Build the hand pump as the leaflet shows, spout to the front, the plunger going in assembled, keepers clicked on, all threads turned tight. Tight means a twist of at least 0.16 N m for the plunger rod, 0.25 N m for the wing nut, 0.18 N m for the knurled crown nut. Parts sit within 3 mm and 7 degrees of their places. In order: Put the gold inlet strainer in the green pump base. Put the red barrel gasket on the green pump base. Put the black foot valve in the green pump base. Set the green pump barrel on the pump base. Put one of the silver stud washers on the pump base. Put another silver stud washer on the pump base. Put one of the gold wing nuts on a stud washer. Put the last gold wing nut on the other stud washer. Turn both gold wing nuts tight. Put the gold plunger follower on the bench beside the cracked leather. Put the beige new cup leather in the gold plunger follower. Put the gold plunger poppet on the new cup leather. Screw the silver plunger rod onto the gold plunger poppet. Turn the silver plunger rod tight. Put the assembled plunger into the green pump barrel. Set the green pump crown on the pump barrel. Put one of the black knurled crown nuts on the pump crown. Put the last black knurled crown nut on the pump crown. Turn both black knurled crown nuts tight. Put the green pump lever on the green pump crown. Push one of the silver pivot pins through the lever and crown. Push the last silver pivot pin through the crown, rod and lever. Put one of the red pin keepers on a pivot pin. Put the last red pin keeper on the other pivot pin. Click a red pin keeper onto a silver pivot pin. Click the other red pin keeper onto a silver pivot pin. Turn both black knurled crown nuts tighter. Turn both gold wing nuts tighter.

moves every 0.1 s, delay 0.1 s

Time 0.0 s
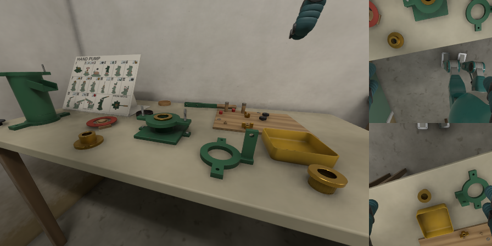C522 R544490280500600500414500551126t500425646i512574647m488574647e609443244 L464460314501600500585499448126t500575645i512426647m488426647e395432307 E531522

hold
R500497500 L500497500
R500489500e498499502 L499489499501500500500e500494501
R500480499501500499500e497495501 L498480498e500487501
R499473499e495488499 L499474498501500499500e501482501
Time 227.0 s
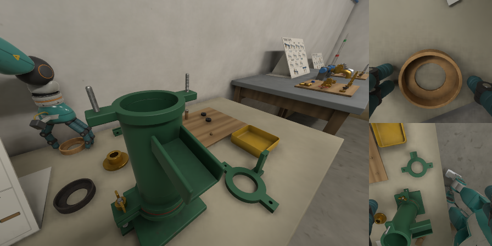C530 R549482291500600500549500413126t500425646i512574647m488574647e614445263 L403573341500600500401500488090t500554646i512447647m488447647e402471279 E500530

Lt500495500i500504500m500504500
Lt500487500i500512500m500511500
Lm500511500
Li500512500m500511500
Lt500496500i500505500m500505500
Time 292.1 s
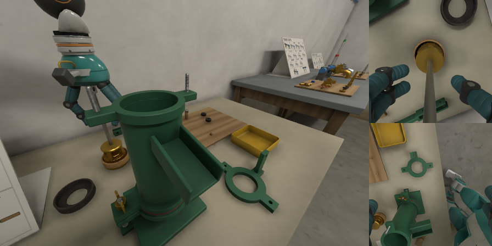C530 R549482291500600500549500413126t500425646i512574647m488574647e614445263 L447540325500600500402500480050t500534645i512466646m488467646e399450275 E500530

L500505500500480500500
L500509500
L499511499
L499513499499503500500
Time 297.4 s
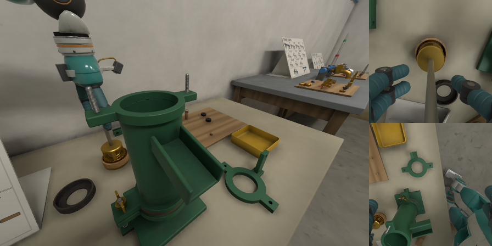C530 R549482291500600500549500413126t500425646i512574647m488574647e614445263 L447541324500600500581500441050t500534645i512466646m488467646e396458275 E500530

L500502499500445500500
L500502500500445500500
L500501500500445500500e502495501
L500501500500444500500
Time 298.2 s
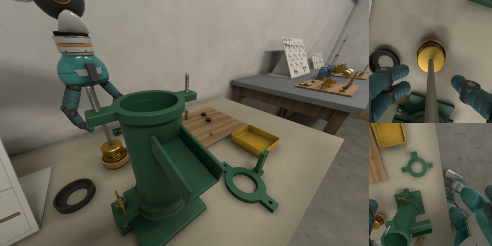C530 R549482291500600500549500413126t500425646i512574647m488574647e614445263 L447540325500600500550500587050t500534645i512466646m488467646e397455275 E500530

L500501500500465500500
L500507499500480500500
L500510500500493500500
L500511500
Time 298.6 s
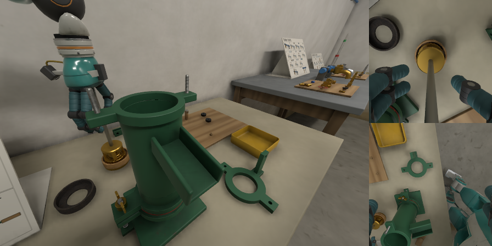C530 R549483291500600500549500413126t500425646i512574647m488574647e614445263 L447542325500600501500499600050t500534645i512466646m488467646e398454275 E500530

L500513499499503500500
L499513499499515501500
L499514499498529501500
L499514498498542501500
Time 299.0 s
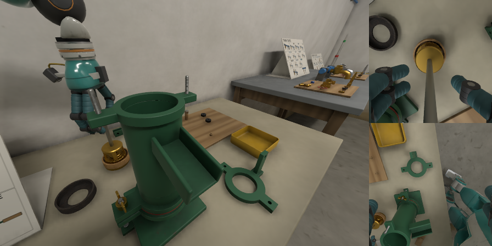C530 R549483291500600500549500413126t500425646i512574647m488574647e614446263 L448542326501600502507498600050t500534645i512466646m488467646e397455275 E500530

L499514498499552501500
L499514498498556502500e502507503
L499514498498556502500e503507504
L499514498498556502500e501509503
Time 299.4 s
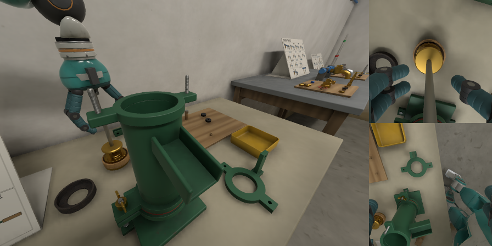C530 R549483291500600500549500413126t500425646i512574647m488574647e614446264 L448542326501600501571498571050t500534645i512466646m488467646e397456275 E500530

L499514498499557502500e501509502
L499514498499557501500e502509502
L499514498498557502500e502509502
L499514498499557502500e502509503
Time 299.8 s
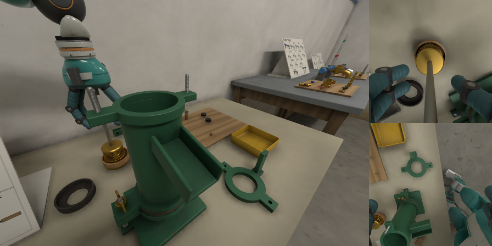C530 R549483291500600500549500413126t500425646i512574647m488574647e614445264 L448542326502600501600498495050t500534645i512466646m488467646e396458275 E500530

L499514498499557502500
L498514498498556502500
L499514498498556501500
L499514498499557501500
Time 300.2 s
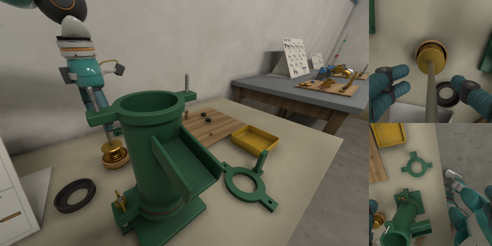C530 R549482291500600500549500413126t500425646i512574647m488574647e614445264 L448542326501600501563500422050t500534645i512466646m488467646e396459276 E500530

L498514498499557502500
L498514498498556502500e502506502
L498514497498555501500e502505502
L498514497498548501500
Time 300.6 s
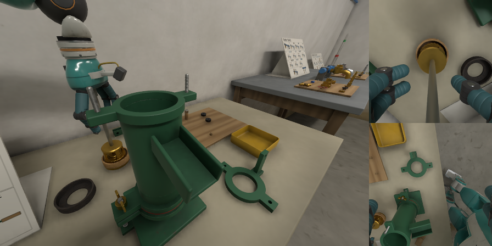C530 R549482291500600500549500413126t500425646i512574647m488574647e614445264 L448542326500600501485501401050t500534645i512466646m488467646e396460275 E500530

L498514497498537501500
L498514498499521501500
L498514498499508501500
hold
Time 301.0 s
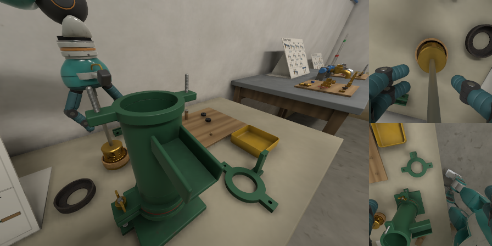C530 R549482291500600500549500413126t500425646i512574647m488574647e614445264 L448542326500600501437501422050t500534645i512466646m488467646e396460275 E500530

hold
L498504497t500509500i500492500m500491500
L498495497t500511500i500490500m500489500
L499491498500495500500
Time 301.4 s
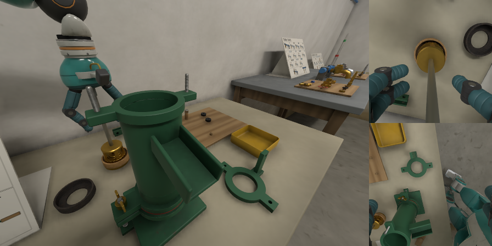C530 R549482291500600500549500413126t500425646i512574647m488574647e614445264 L448541325500600500436500423057t500538645i512463646m488464647e396460275 E500530

L500491499501486500500
L502496498502477503500
L504501499503471508500
L506502500504468513500e524493513
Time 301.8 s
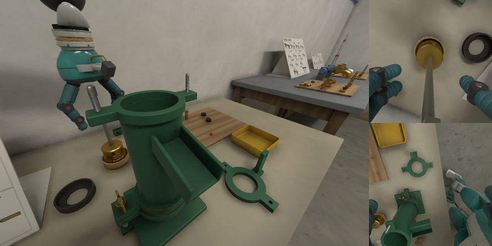C530 R549482291500600500549500413126t500425646i512574647m488574647e614445263 L448538324496600502458500409071t500545645i512457646m488457646e396458275 E500530

L508502501504468518500e536493518
L509502501503473521500
L509504501501479522500
L507509502500488520500
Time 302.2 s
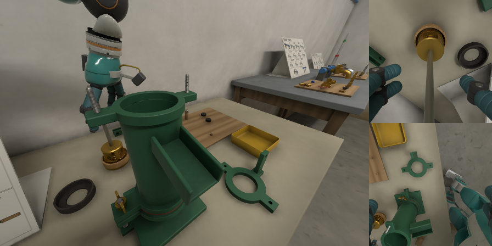C530 R549482291500600500549500413126t500425646i512574647m488574647e614445263 L450539324468595499501499400071t500545645i512457646m488457646e410456282 E500530

L505517501499496517500
L501526500499500511500
L497532499500500506500
L494536499500500503500
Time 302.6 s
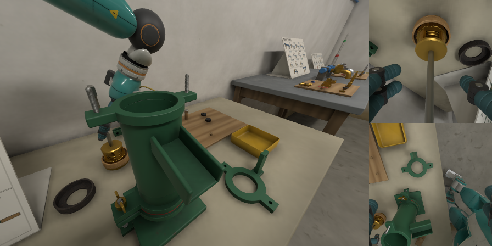C530 R549482291500600500549500413126t500425646i512574647m488574647e614445263 L451547325448585496508500400071t500545645i512457646m488457646e426462287 E500530

L494537499
L494531499
L496522499
L498512500
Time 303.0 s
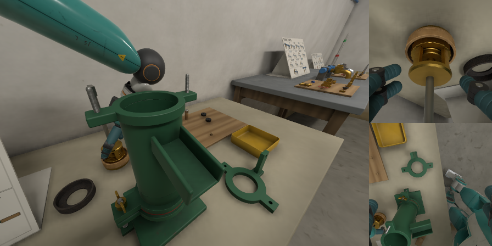C530 R549482291500600500549500413126t500425646i512574647m488574647e614445263 L449561324446584496508500400071t500545645i512457646m488457646e429471288 E500530

L499505500
hold
hold
Lt500491500i500509500m500509500
Lt500488500i500512500m500512500
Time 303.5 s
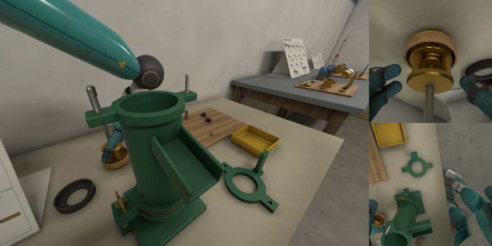C530 R549482291500600500549500413126t500425646i512574647m488574647e614445263 L448563325447584496508500400071t500545645i512457646m488457646e429473288 E500530

Lt500488500i500512500m500512500
Lt500499500i500501500m500501500
Lt500492498i500506499m500506499
Lt500479494i500514497m500515496
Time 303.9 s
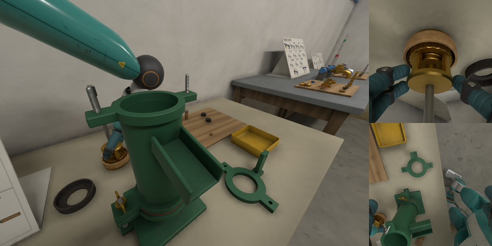C530 R549482291500600500549500413126t500425646i512574647m488574647e614445263 L448563324447584496508500400053t500536646i512467646m488466647e429473288 E500530

Lt500467489i500524494m500525494
L500500500t500468489m500526493
Lt500467487i500520494m500530491
L501499500t500469488i500518495m500529492
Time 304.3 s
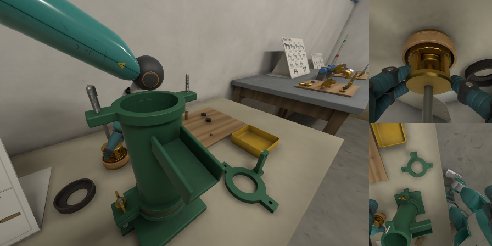C530 R549482291500600500549500413126t500425646i512574647m488574647e614445263 L448563324447584496508500400043t500531645i512475645m488467646e429474288 E500530

Lt500471490i500516496m500528493
Lt500472490i500514496m500527493
Lt500473491m500526493
Lt500474492i500513497m500525494
Lt500475492
Li500512497m500524494
hold
Lt500476492
hold
L502498500
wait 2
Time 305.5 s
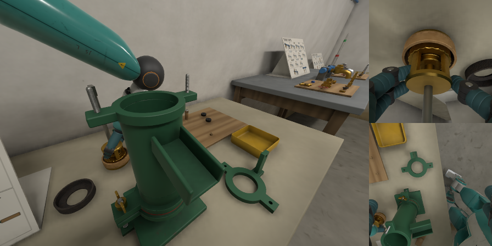C530 R549482291500600500549500413126t500425646i512574647m488574647e614445263 L449563324447584496508500400044t500531645i512474646m488467646e429474288 E500530

hold
L500501500
L500506500
L500511500
L501513499t500479494i500508498
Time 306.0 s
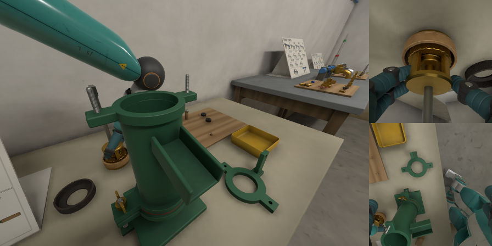C530 R549482291500600500549500413126t500425646i512574647m488574647e614445263 L449564324446584496508500400040t500530644i512477645m488467646e429474288 E500530

L501512499499502499500t500487497i500502500m500517497
L501512498498507499500t500493498i500498501m500512498
L501512497497510499500t500495499i500497502m500509499
L501513496497511499500t500497500i500494503m500506500
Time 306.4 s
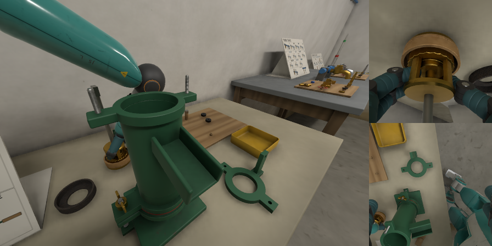C530 R549483291500600500549500413126t500425646i512574647m488574647e614446264 L448566325446584500504503400033t500526644i512481643m488470646e430476288 E500530

L501513496497510499500t500499500i500493504m500505500
L502512495496508498500t500499500m500503500
L503512495496506499500t500499500i500492505
L503513495496505499500t500500501i500492505m500502500
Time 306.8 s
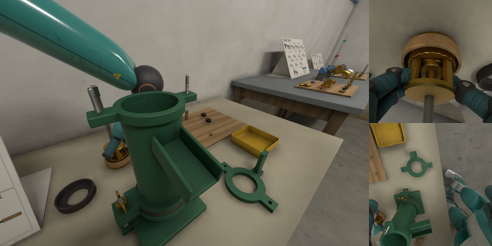C530 R549483291500600500549500413126t500425646i512574647m488574647e614446264 L448566326446584507492503400034t500527644i512481641m488471646e428474288 E500530

R500501502500500500500 L500501501500499500500t500497500i500495505m500505500
hold
R500499501 Lt500496499i500496503m500506499
L500502500498501500500t500495499
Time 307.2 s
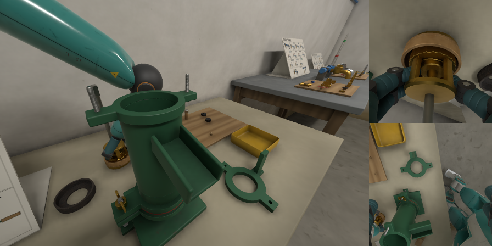C530 R549483291500600499549500413126t500425646i512574647m488574647e614446264 L448566326446584508492505400034t500528645i512481643m488471647e427473288 E500530

hold
Lt500496500i500497502m500503500
L500502500t500499500i500499501m500501500
L500501500t500501500i500499500m500499500
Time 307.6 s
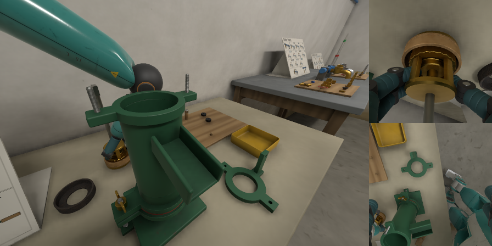C530 R549483291500600500549500413126t500425646i512574647m488574647e614445263 L448566326446584508491504400035t500529646i512481643m488471647e427473288 E500530

Lt500502500i500498500m500498500
L499500500t500503499i500496500m500496499
Lt500504500i500493501m500495500
L500500500t500513500i500481503m500489500
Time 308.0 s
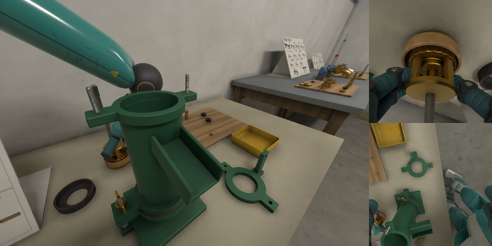C530 R549483291500600500549500413126t500425646i512574647m488574647e614445263 L448565326446584508491503400042t500532645i512478643m488468647e427473287 E500530

L501499500499497500500t500512500i500482503
L501498500499494500500t500508500
L502497500499490499500t500502500i500493501
L502496500498487499500
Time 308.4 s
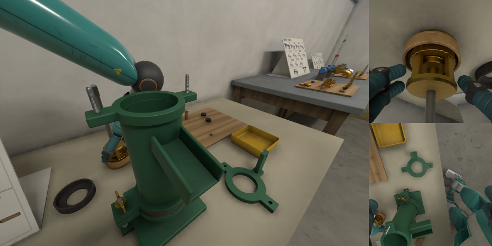C530 R549483291500600500549500413126t500425646i512574647m488574647e614445263 L448565326446584503497502400065t500543645i512462646m488460647e428473288 E500530

L503495500498485499500i500498500
L503495500498485499500
L502496500498488500500i500499500
L502497500499492500500
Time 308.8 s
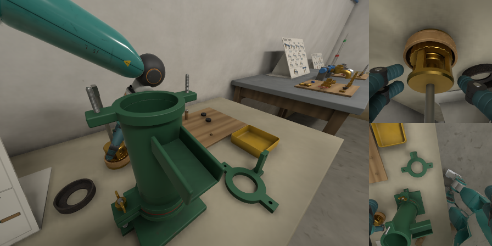C530 R549483291500600500549500413126t500425646i512574647m488574647e614446263 L450562325449585488521499402066t500542646i512459646m488459647e431475288 E500530

L501499500499496500500
hold
hold
hold
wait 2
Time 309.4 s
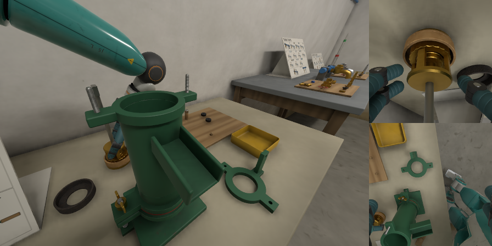C530 R549483291500600500549500413126t500425646i512574647m488574647e614446263 L450562325449585486525498403066t500542646i512459647m488459647e432476288 E500530

L499501500
L498502501
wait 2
Lt500499500i500501500m500501500
L501499499t500491500i500509500m500509500
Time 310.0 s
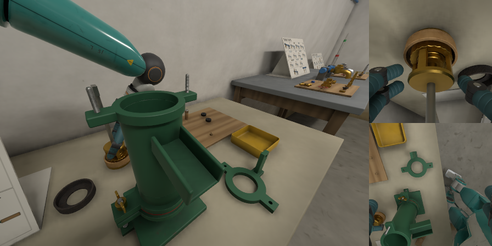C530 R549483291500600500549500413126t500425646i512574647m488574647e614446263 L450562326449585486525498403066t500542646i512459647m488459647e432476288 E500530

L501497498t500488500i500512500m500512500
L501497499t500488500i500512500m500512500
Lt500499500i500501500m500501500
Lt500488497i500509498m500507498
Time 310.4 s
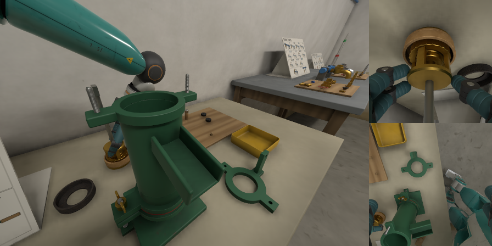C530 R549483291500600500549500413126t500425646i512574647m488574647e614446263 L450561325449585486525498403049t500534646i512467647m488468647e432475288 E500530

Lt500476492i500519495m500517495
Lt500467487i500526492m500524492
L501499500i500526492m500522493
L501499500t500467487i500529491m500524493
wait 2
L501501500m500523494
L501503500
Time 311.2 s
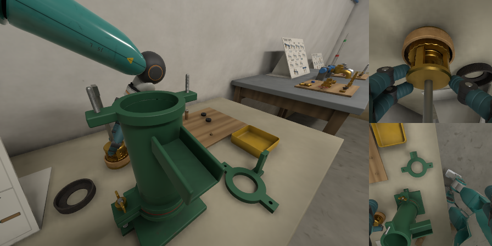C530 R549483291500600500549500413126t500425646i512574647m488574647e614446263 L450561325449585485524498403044t500531645i512467647m488471645e432476288 E500530

L501504500
L501505500
L501505500501504499500
L501505500501510499500
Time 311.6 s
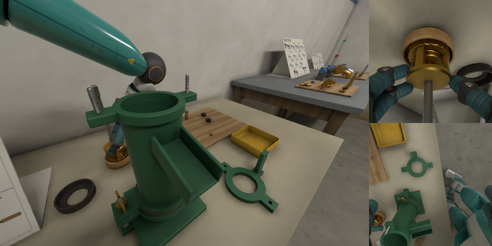C530 R549483291500600500549500413126t500425646i512574647m488574647e614446264 L450561325448584485524498403044t500531645i512468647m488471645e432476288 E500530

L501505499500514499500
L501505499500516499500
L501505499500517499500
L500505498500518499500
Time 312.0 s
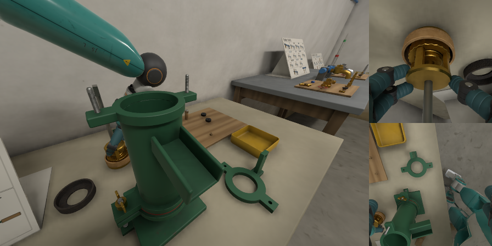C530 R549483291500600500549500413126t500425646i512574647m488574647e614446264 L450561325447584495507499400044t500531644i512468647m488471645e430474288 E500530

L500505498500518499500
L500505498499517499500
L500505499499511499500
hold
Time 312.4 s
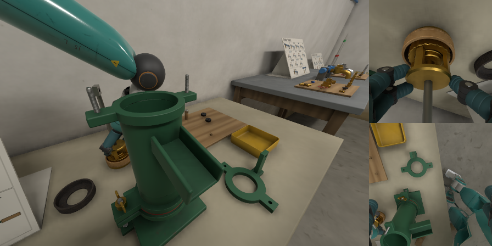C530 R549483291500600500549500413126t500425646i512574647m488574647e614446264 L450561325447584509482499402044t500531644i512468647m488471645e427470288 E500530

hold
L499503500500499499500t500483496i500516497m500512498
L499501500500498499500t500499500i500501500m500501500
L499500500t500502500i500499500m500499500
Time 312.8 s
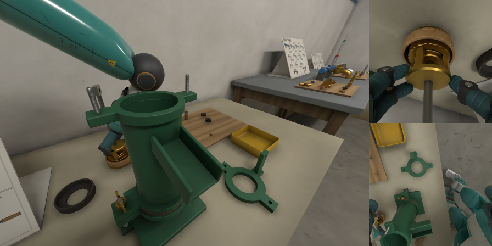C530 R549483291500600500549500413126t500425646i512574647m488574647e614446264 L450561325447584510480499402044t500531644i512467647m488471645e427470288 E500530

L499500500500499499500t500502500i500498500m500497500
Lt500503500i500497500m500496500
L499498499t500507500i500493499m500491500
L502490499t500509500i500492499m500489501
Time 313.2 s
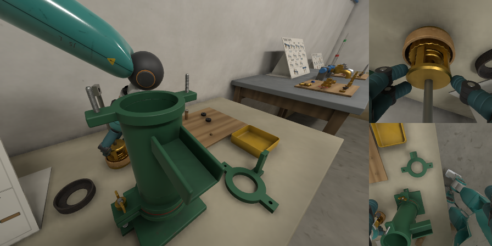C530 R549483291500600500549500413126t500425646i512574647m488574647e614446263 L450561325448585509481499402052t500535645i512464647m488468645e426469287 E500530

L505479500501501499500t500506500m500492501
L506470499t500503501i500498500m500496501
L506464498501500499500i500501500
L505462499500500496500
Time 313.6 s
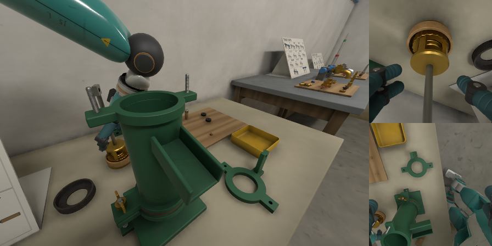C530 R549483291500600500549500413126t500425646i512574647m488574647e614445263 L452552325449585510480500402066t500542645i512457646m488459646e425464287 E500530

L503462500498500493500
L499463500497499490500
L497465500497499487500
L495467501497499486500
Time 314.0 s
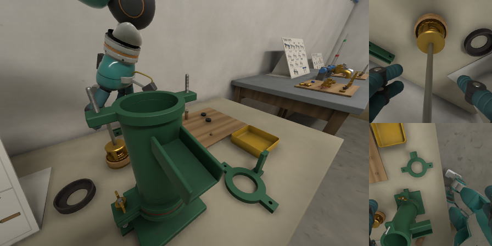C530 R549483291500600500549500413126t500425646i512574647m488574647e614446263 L453536324458590509481501402066t500542646i512458647m488459647e418453284 E500530

L494470501497498486500
L495474501497496486500
L495477502498495486500
L494480502498495486500
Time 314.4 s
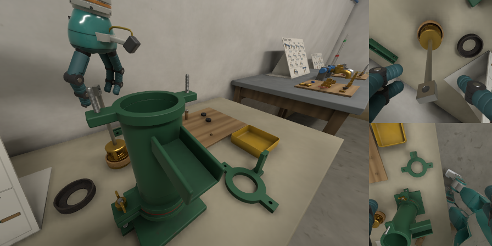C530 R549483291500600500549500413126t500425646i512574647m488574647e614446263 L452521325481598504485501401066t500542646i512458647m488459647e403447277 E500530

L494483501498495487500
L495486500498496490500
L496490500499497493500
L498495501500498496500
